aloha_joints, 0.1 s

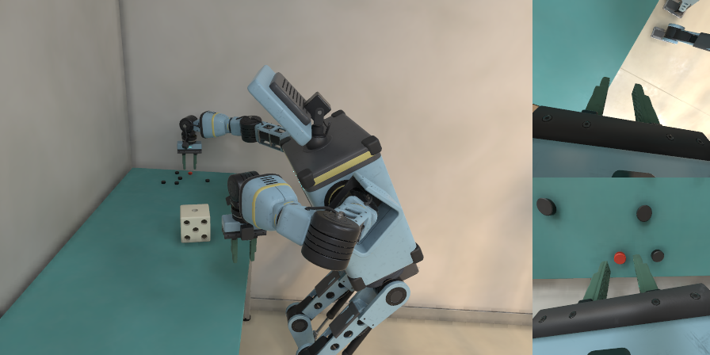R joints 122 60 -104 36 -79 84 -116, 531 -676 39, 1 1 -100, 100 4 1, 36. L joints 152 61 -109 133 -72 88 -16, 368 255 144, -1 0 -100, -99 -11 1, 36. Torso joints 384. Base. Camera 477 1219 786, -15 -91 -39, -99 14 5
[2.645, 1.068, -1.903, 2.313, -1.248, 1.527, -0.272, 0.33, 2.131, 1.042, -1.815, 0.632, -1.385, 1.474, -2.031, 0.33, 0.384, 0.000, 0.000, 0.000]

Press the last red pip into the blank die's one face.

[2.645, 1.067, -1.903, 2.312, -1.248, 1.527, -0.271, 0.33, 2.113, 1.045, -1.812, 0.635, -1.381, 1.458, -2.031, 0.33, 0.384, 0.000, 0.000, 0.000]
